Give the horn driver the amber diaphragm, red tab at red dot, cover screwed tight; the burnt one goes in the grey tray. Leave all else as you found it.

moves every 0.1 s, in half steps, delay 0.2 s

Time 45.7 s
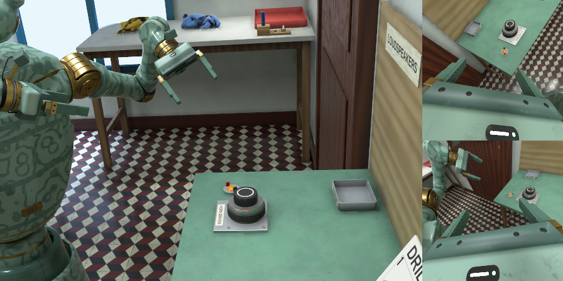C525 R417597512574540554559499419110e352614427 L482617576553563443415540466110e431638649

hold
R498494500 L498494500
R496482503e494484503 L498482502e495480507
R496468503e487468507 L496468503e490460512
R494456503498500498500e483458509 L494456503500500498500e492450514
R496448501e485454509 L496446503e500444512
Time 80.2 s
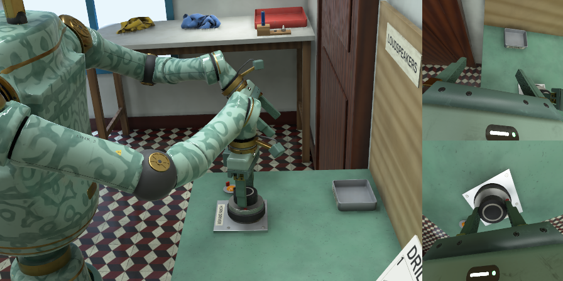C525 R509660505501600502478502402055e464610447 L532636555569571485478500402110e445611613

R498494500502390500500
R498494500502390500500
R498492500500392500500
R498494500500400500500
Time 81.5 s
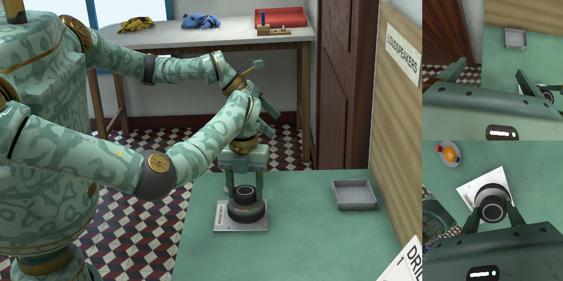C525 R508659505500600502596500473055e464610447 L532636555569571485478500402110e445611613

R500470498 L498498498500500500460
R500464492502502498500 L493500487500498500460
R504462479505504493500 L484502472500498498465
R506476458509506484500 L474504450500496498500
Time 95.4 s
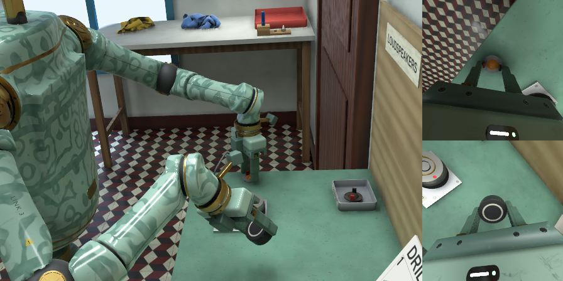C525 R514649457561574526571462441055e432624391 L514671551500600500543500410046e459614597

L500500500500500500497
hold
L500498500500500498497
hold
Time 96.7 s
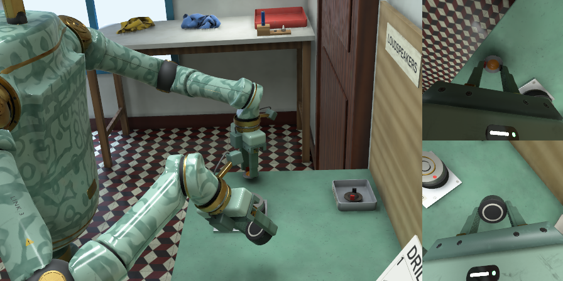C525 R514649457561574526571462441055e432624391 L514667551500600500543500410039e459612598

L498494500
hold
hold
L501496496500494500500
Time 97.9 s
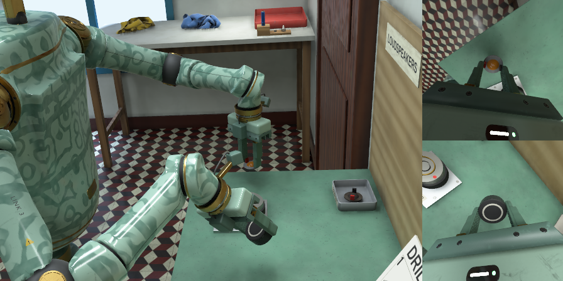C525 R514649457561574526571462441055e432624391 L515658545500600500571500429039e464607596

L502476479500464500500
L504480479500464500500
L504482479500464500500
L502488479500464500500
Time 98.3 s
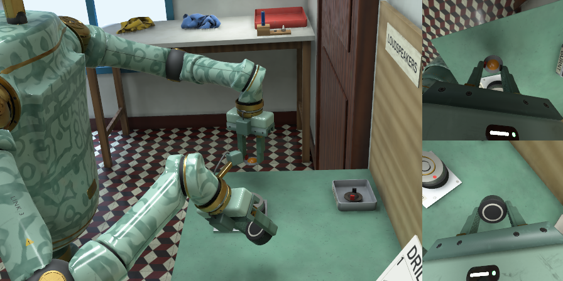C525 R514649457561574526571462441055e432624391 L515653540500600500588500452039e467604594

L502494477500464500500
L502498479500464500500
L502498479500464500500
L502498479500464500500
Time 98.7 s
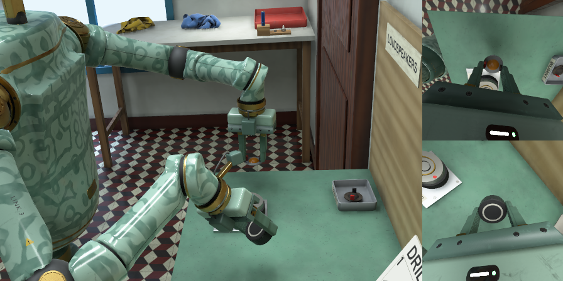C525 R514649457561574526571462441055e432624391 L516651535500600500598500478039e470601590

L502500479500464500500e507502482
L502500479500466500500
L502498479500464500500
L502498479500464500500
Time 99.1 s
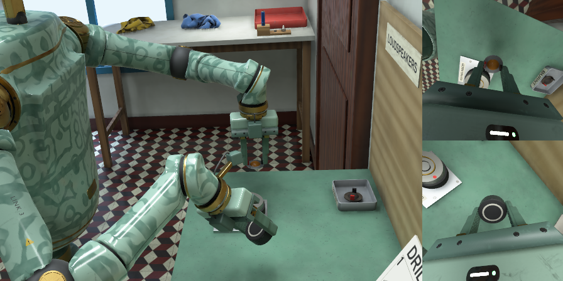C525 R514649457561574526571462441055e432624391 L517651530500600500600500506039e472600587

L502498477500464500500
L502500477500464498500
L504498479500464498500
L502498479500464500500
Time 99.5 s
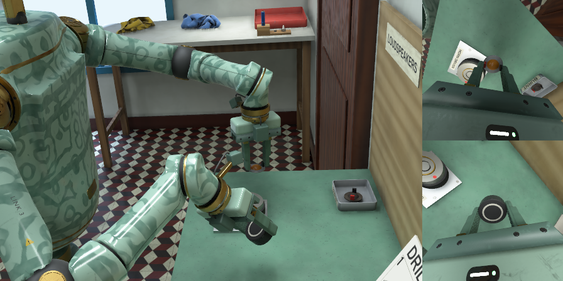C525 R514649457561574526571462441055e432624391 L517651525500600500594500534039e474599583

L502500479500464500500
L502500479500464500500
L502498479500466500500
L502498477500466500500
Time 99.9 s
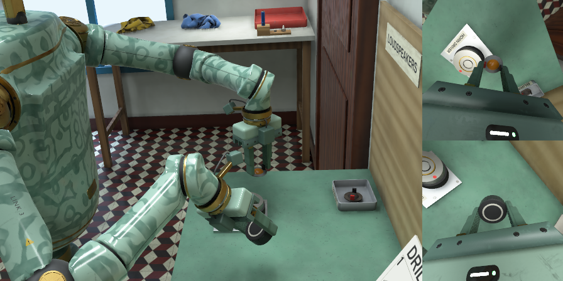C525 R514649457561574526571462441055e432624391 L518651521500600500581500559039e476598579

L502500479500464500500
L502500479500464500500
L502500479500464498500
L502500477500464498500
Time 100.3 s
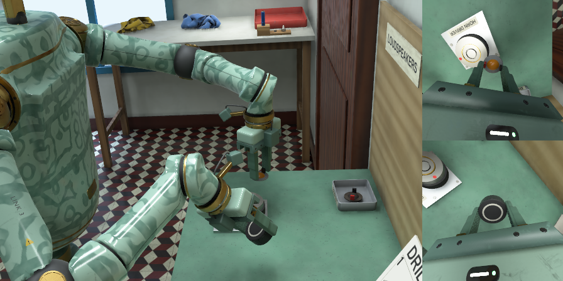C525 R514649457561574526571462441055e432624391 L519651516500600500562500579039e477596575

L504500477500464500500
L504500479500464500500
L502500479500464500500
L502500479500466500500
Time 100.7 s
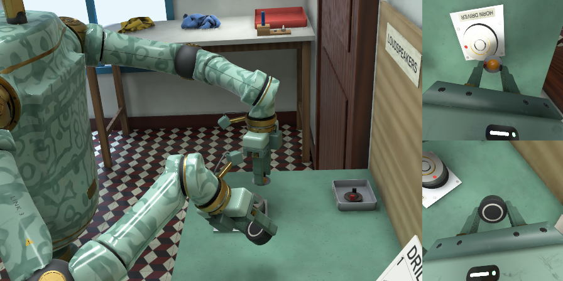C525 R514649457561574526571462441055e432624391 L520651511500600500537500593039e478595570

L502500481500468498500
L501498485500476498500
L500498492500484500500
L499500496
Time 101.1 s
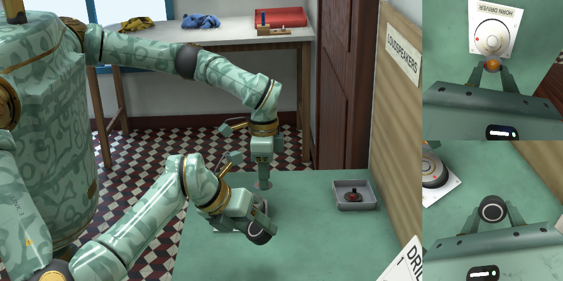C525 R514649457561574526571462441055e432624391 L521651507500600500512500599039e479594566

hold
hold
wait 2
L490502500499500504500
L478506500500500510500
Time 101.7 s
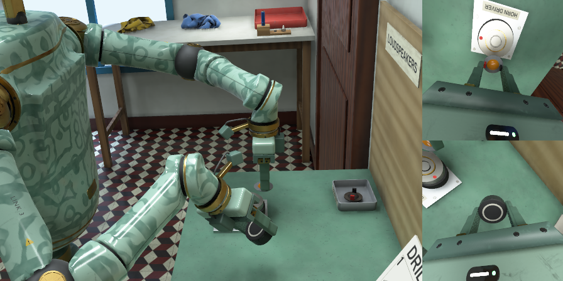C525 R514649457561574526571462441055e432624391 L521651506500600500508500600039e480593564

L464514501501500516500
L453520501502500520500
L460522502502500520500
L472520501501500516500
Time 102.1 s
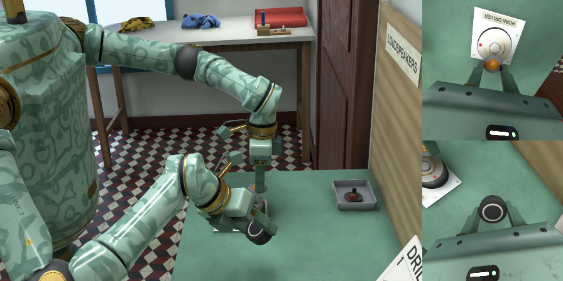C525 R514649457561574526571462441055e432624391 L516653506493600500507500600039e479594565

L486516501502500510500
L494512501
L498508498500500502500
L500504500
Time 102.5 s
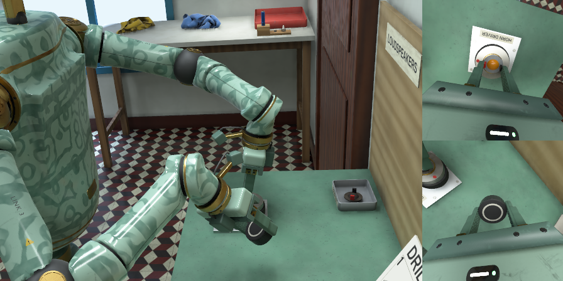C525 R514649457561574526571462441055e432624391 L510658506481598501507500600039e479597563

L502502500
L504500501
L506500501
L506502499499500496500
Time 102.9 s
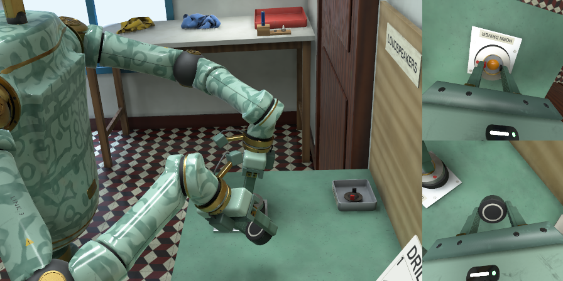C525 R514649457561574526571462441055e432624391 L510659506480598502507500600039e478597562

L502502500499500486500
L498502500498500478500e494512530
L496504501497500476500
L496504501498500478500
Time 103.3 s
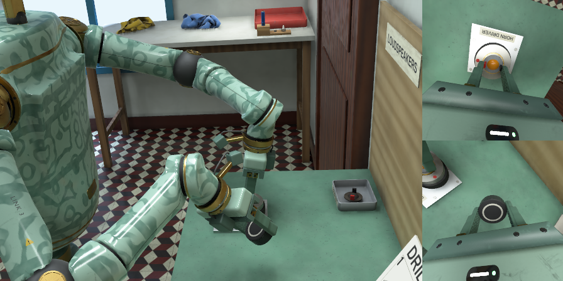C525 R514649457561574526571462441055e432624391 L511660506485599501507500600039e478598564

L496502499497500486500
hold
hold
L500500500500500500512
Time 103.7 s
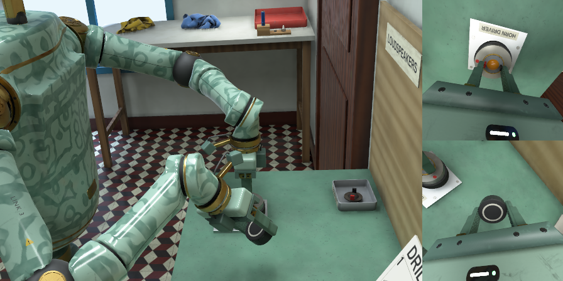C525 R514649457561574526571462441055e432624391 L510660506500600500507500600039e477600569

hold
hold
L498498500
hold
